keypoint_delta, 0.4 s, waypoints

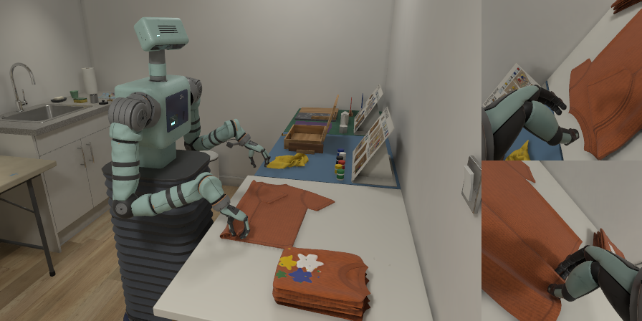R -26 673 1073, -1 100 1, 95 1 -30, 16, tips 13 23 105, 18 52 105, 3 52 105. L 69 588 1497, 17 98 -5, -94 18 29, 38, tips 13 -14 104, 18 -65 105, 4 -64 105. Base. Camera 690, -1 35 94, 100 3 0

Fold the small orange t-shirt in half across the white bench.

R500500500514501495485500504t500507500i500491500m500492500 L500500500504499499496501501t500500500i500500499m500500500 B500500500
